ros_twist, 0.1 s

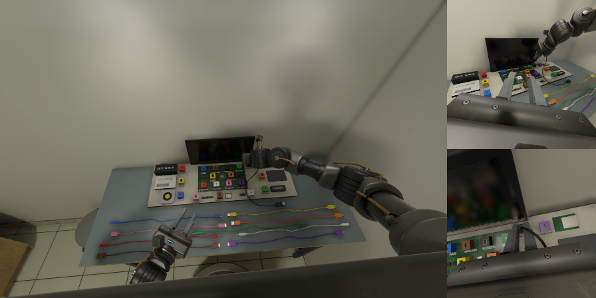R 635 -183 90, 59 0 -81, 0 -100 0, 11. L 347 95 190, 87 -47 -16, -49 -86 -14, 29. Base. Head -5 52. Camera 126 -6 827, 61 -5 -79, -9 -100 0

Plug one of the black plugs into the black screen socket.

right_twist: {linear: {x: -0.003, y: 0.001, z: -0.012}, angular: {x: 0.00, y: 0.00, z: 0.00}}
right_gripper: {position: 0.000}
left_twist: {linear: {x: 0.000, y: 0.000, z: 0.000}, angular: {x: 0.00, y: 0.00, z: 0.00}}
left_gripper: {position: 0.029}
cmd_vel: {linear: {x: 0.000, y: 0.000}, angular: {z: 0.00}}
head: {pan: 0.00, tilt: 0.00}
